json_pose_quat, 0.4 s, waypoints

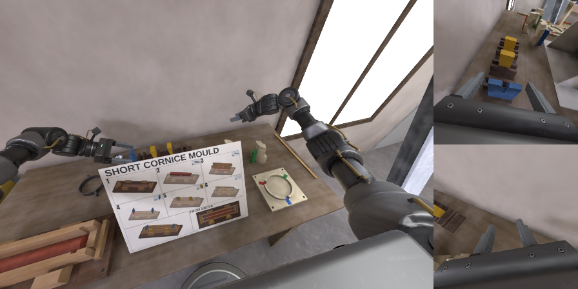R 758 -268 148, 60 52 -62, 66 -75 1, 46. L 667 274 88, 9 -84 -53, -99 -11 0, 90. Base. Camera 131 -19 588, 70 -16 -70, -23 -97 0
{"right": {"position": [0.758, -0.268, 0.148], "rotation": [0.152, -0.841, -0.317, -0.411], "gripper": 0.046}, "left": {"position": [0.667, 0.274, 0.088], "rotation": [0.324, 0.652, -0.583, 0.362], "gripper": 0.090}, "base": [0.000, 0.000, 0.000]}

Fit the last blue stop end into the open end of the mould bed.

{"right": {"position": [0.758, -0.268, 0.147], "rotation": [0.151, -0.842, -0.316, -0.411]}, "left": {"position": [0.668, 0.269, 0.082], "rotation": [0.323, 0.652, -0.583, 0.362]}}
